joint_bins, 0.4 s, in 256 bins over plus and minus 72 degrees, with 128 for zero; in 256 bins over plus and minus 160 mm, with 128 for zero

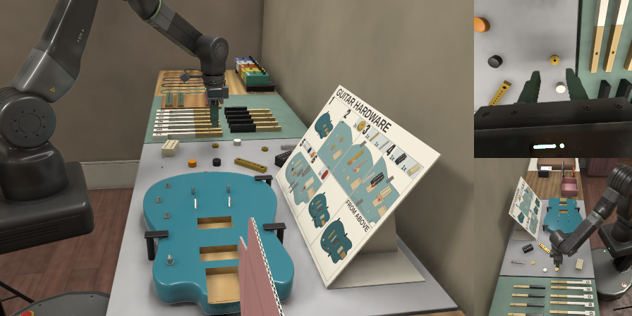R joints -20 43 82 0 54 37, 580 118 892, 2 0 -100, 29 96 1, 40. Torso joints 435. Camera 149 -920 1303, 40 81 -43, 90 -44 2

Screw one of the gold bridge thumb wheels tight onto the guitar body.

128 136 127 128 123 128 92 128
